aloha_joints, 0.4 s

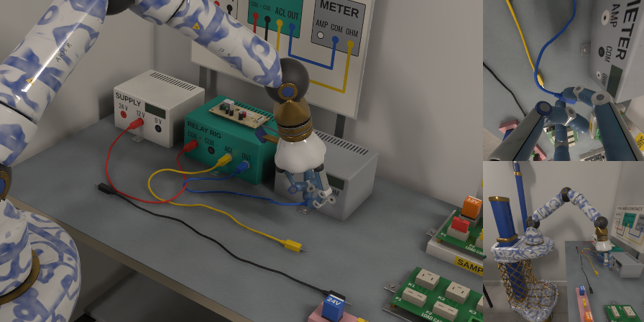R joints -3 48 -42 92 43 40 -16, 567 -264 87, 19 -17 -97, 74 -62 26, 18, tips 0 27 106, 11 1 142, -12 1 142. Torso joints 529. Base. Camera -469 -754 863, 72 45 -53, 55 -83 6
[-0.048, 0.843, -0.739, 1.609, 0.742, 0.701, -0.276, 0.12, 0.000, 0.027, 0.106, 0.011, 0.001, 0.142, -0.012, 0.001, 0.142, 0.529, 0.000, 0.000, 0.000]

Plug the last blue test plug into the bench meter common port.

[0.095, 0.773, -0.483, 1.658, 0.750, 0.595, -0.811, 0.02, 0.000, 0.027, 0.106, -0.006, 0.000, 0.132, 0.006, -0.001, 0.132, 0.530, 0.000, 0.000, 0.000]
